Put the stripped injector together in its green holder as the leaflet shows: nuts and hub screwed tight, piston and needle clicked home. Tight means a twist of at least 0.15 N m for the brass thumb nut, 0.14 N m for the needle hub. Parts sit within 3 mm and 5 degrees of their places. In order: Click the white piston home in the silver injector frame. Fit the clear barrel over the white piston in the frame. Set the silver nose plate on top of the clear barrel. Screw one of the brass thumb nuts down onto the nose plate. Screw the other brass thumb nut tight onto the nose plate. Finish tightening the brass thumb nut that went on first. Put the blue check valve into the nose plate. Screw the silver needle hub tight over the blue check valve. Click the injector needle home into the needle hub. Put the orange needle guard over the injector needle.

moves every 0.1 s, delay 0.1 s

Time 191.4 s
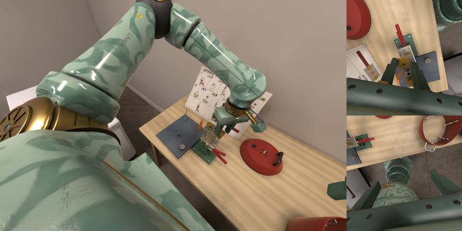C548 R570550244500600500570500428110e605492181 L549600315500600503408501461033e491510336

L499504500500478500500
L499501500500494500500
hold
hold
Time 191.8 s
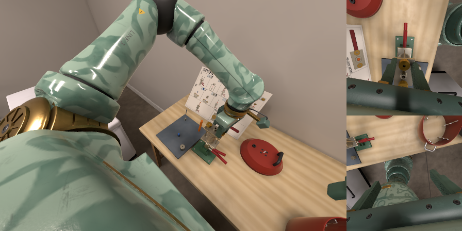C548 R570550244500600500570500428110e606492181 L549601315500600503418502443033e492508334

L500499500500501500485
L500498500500504500500
L500498500500522500500
L500499499500543500500
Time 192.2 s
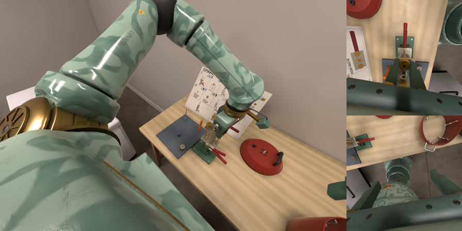C548 R570550244500600500570500428110e605492181 L549601315500600503411501454022e491510335

L500499500500553500500
L499499500501555500500
L499499500501555500500
L500499500500555501500
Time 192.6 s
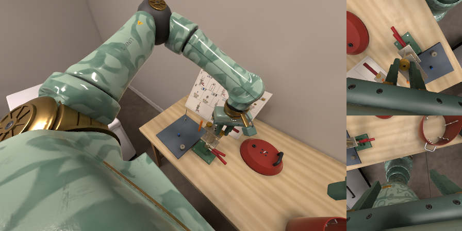C548 R570550244500600500570500428110e605492181 L549601315501600503405500531022e489517339

L500499500500555501500
L499499500500555500500
L499499500500555500500
L499499500501555500500
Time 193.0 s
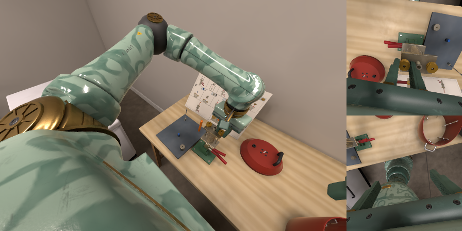C548 R570550244500600500570500428110e605492181 L549601315501600502457498590022e487524342

L499499500501555500500
L499499499501555501500
L500499499501556501500
L500499500500555500500
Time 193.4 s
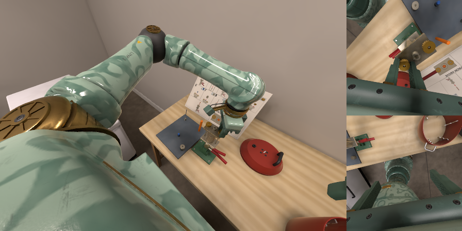C548 R570550244500600500570500428110e606492181 L549601315500600503535497594022e486531343

L499499500500555500500
L499499500500555500500
L499499500501555500500
L500499500501555500500
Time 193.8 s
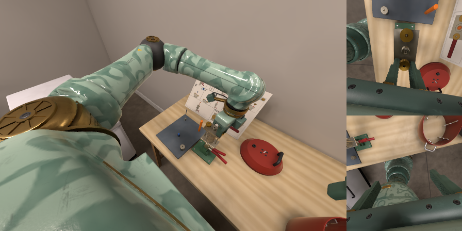C548 R570550244500600500570500428110e605492181 L549601315501600503592498539022e484537344

L500499499501555500500
L500499499500555500500
L499499500500555500500
L499499500500555500500
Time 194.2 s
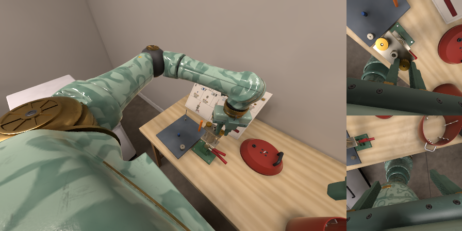C548 R570550244500600500570500428110e605492181 L549601315501600502592500462022e484543344

L499499500501556500500
L499500500501555500500
L499500500501555501500
L499500500500555501500
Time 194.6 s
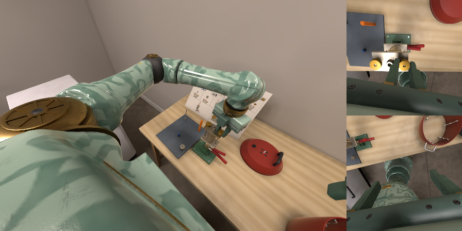C548 R570550244500600500570500428110e606492181 L549601315501600503536502407022e484549344

L500500500500555500500
L499500500500555500500
L499500500501556500500
L499500500501555500500
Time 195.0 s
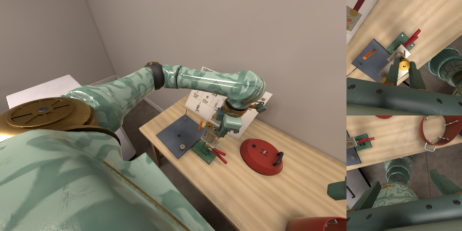C548 R570550244500600500570500428110e605492181 L549601315500600503458503410022e484555343

L499500500500555500500
L499500500500551500500
L499500500500533500500
L499500500500512500500
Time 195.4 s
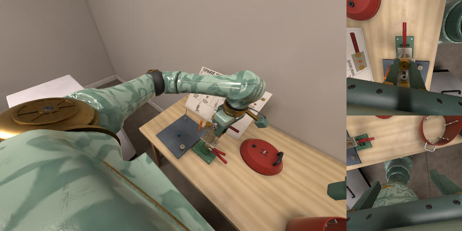C548 R570550244500600500570500428110e605492181 L549601315501600503410502456022e483560341

hold
L499500500500500501500
hold
hold
L499500500500500500511
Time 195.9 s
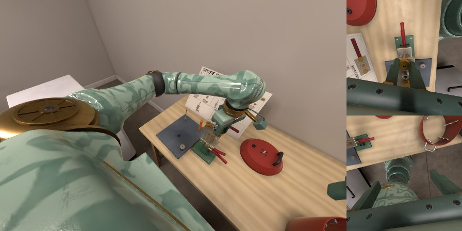C548 R570550244500600500570500428110e605492181 L549601315500600503409502458022e484560341

hold
hold
hold
L500499499
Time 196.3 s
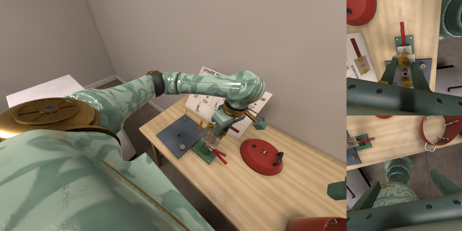C548 R570550244500600500570500428110e606492181 L549601315501600503409502458033e484560341

L500494499
L500490499500496500500
L500492500500477500500
L500497500500456500500
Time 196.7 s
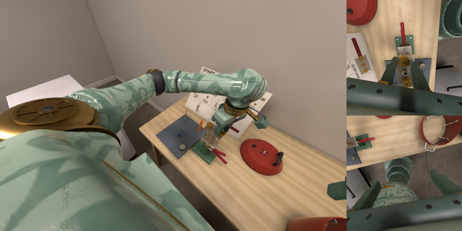C548 R570550244500600500570500428110e606492181 L549599314501600503412502452033e484557342

L500499500500445500500
L500499499499443500500
L500499499499443500500
L500500500500443500500e500487502
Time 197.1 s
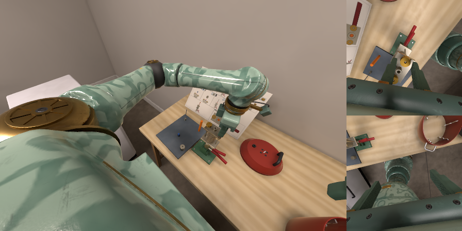C548 R570550244500600500570500428110e606492181 L549599315500600503471503404033e484550344

L500500500500443500500
L499499499500443500500
L500499499500443500500
L500499499500443500500
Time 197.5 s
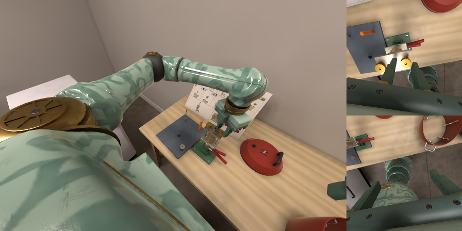C548 R570550244500600500570500428110e606492181 L549599315500600503552502414033e484543344

L500499500500443500500
L500499500500443500500
L500500499500443499500
L500500499500443499500
